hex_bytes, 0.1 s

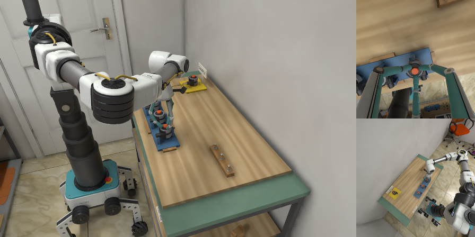R -73 678 892, 0 100 0, -47 0 -88, 23, tips 0 -19 199, 14 9 199, -16 10 200. Base. Camera 782, -2 59 81, 100 3 0

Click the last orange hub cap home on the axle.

7FC7FE7E2800800800DD5800800800800800800800800800800800800
